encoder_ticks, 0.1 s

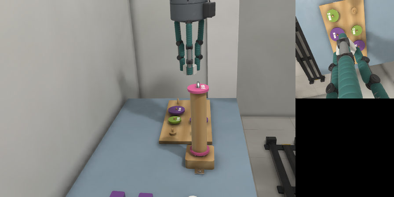R joints 21 -21 35 98 -15 54 -138, 600 -58 221, 2 0 -100, 83 56 1, 33. Torso joints 836. Base. Camera 529 752 476, 23 -89 -39, -97 -21 -9
2287,1810,2447,3158,1882,2664,475,33,836,0,0,2048

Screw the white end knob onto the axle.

2246,1788,2392,3163,1865,2731,497,24,836,0,0,2048
